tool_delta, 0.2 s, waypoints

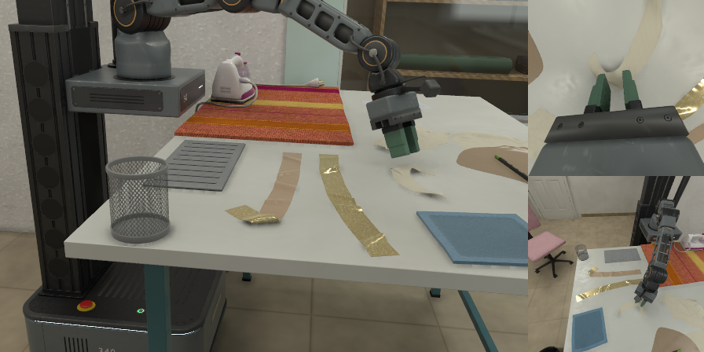R 280 270 943, 29 90 -31, -75 1 -66, 22. Camera 1067, 1 33 94, 100 -3 0

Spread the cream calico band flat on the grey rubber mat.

R503502513500501501500
